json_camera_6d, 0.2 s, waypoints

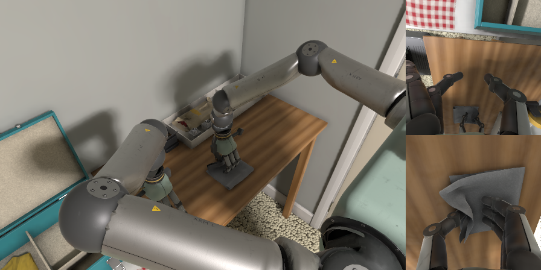R 83 111 1134, 8 75 65, 67 44 -59, 30, tips 0 -24 145, 23 24 146, 0 24 146, -23 24 146. L -134 211 893, -1 69 72, -71 -52 48, 39, tips 0 30 145, 23 -102 130, 0 -27 146, -23 -103 129. Base. Camera 886, -3 -72 -69
{"right": {"position": [0.083, 0.111, 1.134], "rotation": [0.735, -0.489, 0.470, 0.674, 0.442, -0.592], "gripper": 0.030, "thumb": [0.000, -0.024, 0.145], "index": [0.023, 0.024, 0.146], "middle": [0.000, 0.024, 0.146], "ring": [-0.023, 0.024, 0.146]}, "left": {"position": [-0.134, 0.211, 0.893], "rotation": [-0.703, 0.510, -0.496, -0.711, -0.516, 0.478], "gripper": 0.039, "thumb": [0.000, 0.030, 0.145], "index": [0.023, -0.102, 0.130], "middle": [0.000, -0.027, 0.146], "ring": [-0.023, -0.103, 0.129]}, "base": [0.000, 0.000, 0.000]}

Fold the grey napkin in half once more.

{"right": {"position": [0.084, 0.113, 1.135], "rotation": [0.734, -0.489, 0.470, 0.674, 0.445, -0.590], "gripper": 0.035, "thumb": [0.000, -0.028, 0.145], "index": [0.023, 0.026, 0.146], "middle": [0.000, 0.026, 0.146], "ring": [-0.023, 0.026, 0.146]}, "left": {"position": [-0.135, 0.211, 0.894], "rotation": [-0.703, 0.510, -0.496, -0.711, -0.516, 0.478], "gripper": 0.039, "thumb": [0.000, 0.030, 0.145], "index": [0.023, -0.102, 0.129], "middle": [0.000, -0.027, 0.146], "ring": [-0.023, -0.103, 0.129]}, "base": [0.000, 0.000, 0.000]}
